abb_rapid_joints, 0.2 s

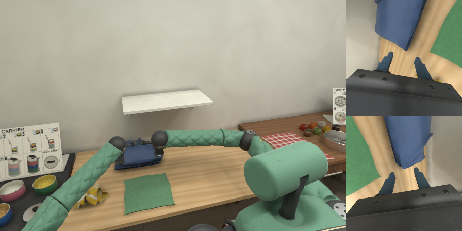R joints 93 -2 -80 94 51 -98 -5, 733 327 160, 67 6 -74, 74 6 67, 50. L joints 108 85 -94 121 70 -70 -44, 712 534 161, 65 6 -75, -75 -9 -66, 58. Torso joints 453. Base. Camera -326 397 850, 90 -15 -41, -17 -98 -2
T_ROB_R: MoveAbsJ [93.0,-2.4,-80.1,94.1,50.6,-98.3,-4.5], vmax, fine, tool0;
T_ROB_R: g_MoveTo 50.3;
T_ROB_L: MoveAbsJ [107.6,84.8,-93.9,120.9,69.8,-70.3,-44.3], vmax, fine, tool0;
T_ROB_L: g_MoveTo 57.6;
Set_torso [452.6];
Set_base [0.0,0.0,0.0];

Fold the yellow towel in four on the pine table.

T_ROB_L: MoveAbsJ [107.8,85.0,-93.4,120.5,71.1,-72.9,-41.8], vmax, fine, tool0;
T_ROB_L: g_MoveTo 59.1;
